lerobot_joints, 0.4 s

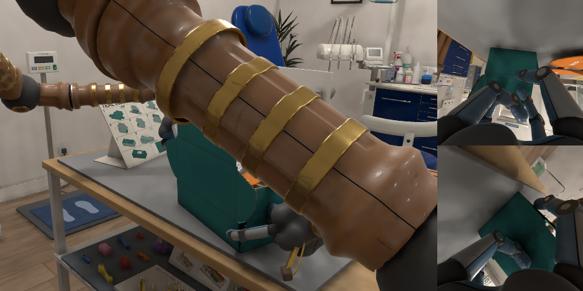R joints 93 67 -122 112 124 -39 -86, 519 -238 879, 27 85 -46, 14 43 89, 87, tips 0 33 114, 79 0 179, 0 140 161, -81 0 179. L joints 49 56 -86 91 106 -79 -114, 615 53 930, -30 -73 -62, 75 23 -63, 42, tips 0 27 179, -26 0 113, 0 -35 179, -36 1 178. Torso joints 377. Base. Camera -178 -658 1308, 75 59 -29, 63 -78 3
{"right_j1.pos": 93.2, "right_j2.pos": 67.2, "right_j3.pos": -122.1, "right_j4.pos": 111.8, "right_j5.pos": 124.4, "right_j6.pos": -39.1, "right_j7.pos": -85.9, "right_grip.pos": 44, "right_thumb_x.pos": 0.0, "right_thumb_y.pos": 33.4, "right_thumb_z.pos": 114.4, "right_index_x.pos": 78.7, "right_index_y.pos": 0.0, "right_index_z.pos": 178.9, "right_middle_x.pos": 0.0, "right_middle_y.pos": 139.8, "right_middle_z.pos": 160.6, "right_ring_x.pos": -80.8, "right_ring_y.pos": -0.3, "right_ring_z.pos": 179.3, "left_j1.pos": 49.3, "left_j2.pos": 55.7, "left_j3.pos": -86.3, "left_j4.pos": 90.9, "left_j5.pos": 105.7, "left_j6.pos": -78.7, "left_j7.pos": -113.9, "left_grip.pos": 22, "left_thumb_x.pos": 0.0, "left_thumb_y.pos": 27.2, "left_thumb_z.pos": 178.8, "left_index_x.pos": -25.7, "left_index_y.pos": -0.1, "left_index_z.pos": 113.0, "left_middle_x.pos": 0.4, "left_middle_y.pos": -34.5, "left_middle_z.pos": 179.0, "left_ring_x.pos": -35.6, "left_ring_y.pos": 0.5, "left_ring_z.pos": 178.4, "t1.pos": 377.0, "forward.pos": 0.0, "left.pos": 0.0, "turn_left.pos": 0.0}

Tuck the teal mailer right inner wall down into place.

{"right_j1.pos": 93.2, "right_j2.pos": 67.2, "right_j3.pos": -122.1, "right_j4.pos": 111.9, "right_j5.pos": 124.3, "right_j6.pos": -39.0, "right_j7.pos": -85.9, "right_grip.pos": 44, "right_thumb_x.pos": 0.0, "right_thumb_y.pos": 32.8, "right_thumb_z.pos": 114.6, "right_index_x.pos": 69.9, "right_index_y.pos": 0.7, "right_index_z.pos": 178.8, "right_middle_x.pos": 0.0, "right_middle_y.pos": 140.0, "right_middle_z.pos": 160.6, "right_ring_x.pos": -75.8, "right_ring_y.pos": 0.2, "right_ring_z.pos": 178.9, "left_j1.pos": 49.3, "left_j2.pos": 55.7, "left_j3.pos": -86.3, "left_j4.pos": 90.9, "left_j5.pos": 105.6, "left_j6.pos": -78.7, "left_j7.pos": -113.8, "left_grip.pos": 22, "left_thumb_x.pos": 0.0, "left_thumb_y.pos": 27.2, "left_thumb_z.pos": 178.8, "left_index_x.pos": -26.0, "left_index_y.pos": -0.2, "left_index_z.pos": 113.8, "left_middle_x.pos": -0.4, "left_middle_y.pos": -36.8, "left_middle_z.pos": 179.2, "left_ring_x.pos": -35.8, "left_ring_y.pos": 0.9, "left_ring_z.pos": 178.5, "t1.pos": 376.9, "forward.pos": 0.0, "left.pos": 0.0, "turn_left.pos": 0.0}
